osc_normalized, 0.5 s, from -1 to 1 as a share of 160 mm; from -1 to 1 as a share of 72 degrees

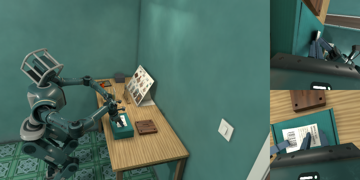R 573 -267 86, 50 0 -87, 0 -100 0, 28. L 564 -170 92, 27 -87 -41, 0 -42 91, 0. Base. Camera 294 -1417 1029, 27 84 -48, 96 -28 5

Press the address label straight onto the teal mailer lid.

[0.004, 0.004, -0.061, -0.002, 0.001, 0.001, 0.49, 0.002, 0.000, -0.002, 0.000, 0.000, 0.000, 1.00, 0.000, 0.000, 0.000]
